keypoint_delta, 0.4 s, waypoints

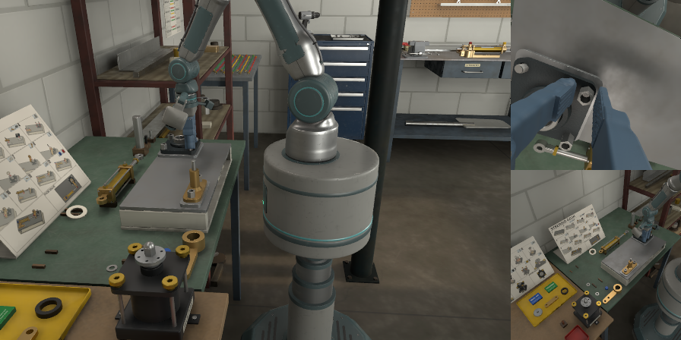R -216 504 1323, 1 100 0, 1 0 -100, 28. Base. Camera 1441, 0 41 91, 100 0 0

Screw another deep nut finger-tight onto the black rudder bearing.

R510500506461501479538500519 B500501500
